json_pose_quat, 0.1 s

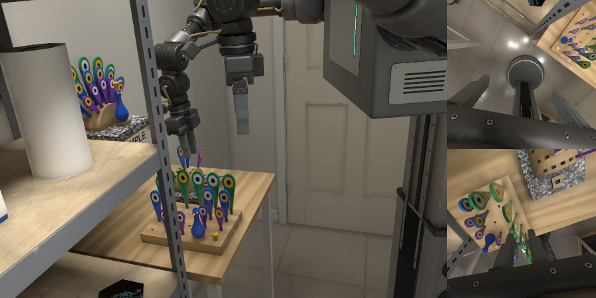R 511 -247 218, -13 6 -99, -49 -87 1, 24. L 362 139 440, 0 0 -100, 0 -100 0, 110. Base. Camera 382 836 663, 2 -93 -38, -100 1 -8
{"right": {"position": [0.511, -0.247, 0.218], "rotation": [0.014, -0.965, 0.252, 0.070], "gripper": 0.024}, "left": {"position": [0.362, 0.139, 0.440], "rotation": [0.000, 1.000, 0.001, 0.000], "gripper": 0.110}, "base": [0.000, 0.000, 0.000]}

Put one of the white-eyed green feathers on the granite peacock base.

{"right": {"position": [0.503, -0.223, 0.196], "rotation": [0.013, -0.979, 0.190, 0.069]}}
